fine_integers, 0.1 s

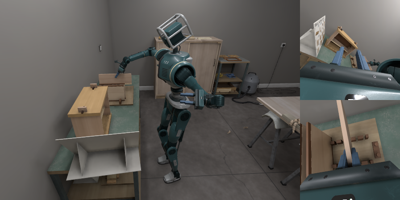R 492 -474 204, 59 -2 -81, -10 -99 -5, 12. L 137 430 375, 93 -37 1, -31 -77 57, 38. Base. Camera 521 1214 840, -20 -85 -49, -97 23 0
49187,-47398,20401,-29621,1780,-9691,1187,13741,42979,37540,18282,2054,16356,3792,0,0,0

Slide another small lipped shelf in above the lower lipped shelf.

47919,-43809,24670,-28498,1120,-9801,0,15371,41474,37131,17661,1889,14905,3789,-3,6,1
